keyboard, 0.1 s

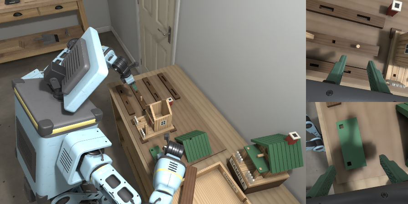R 61 989 523, -14 94 31, 91 -1 42, 90. L -121 909 987, 31 94 15, 41 0 -91, 43. Base. Camera 1923, 0 73 68, 100 0 0

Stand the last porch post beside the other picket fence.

L> a5 f3 w25
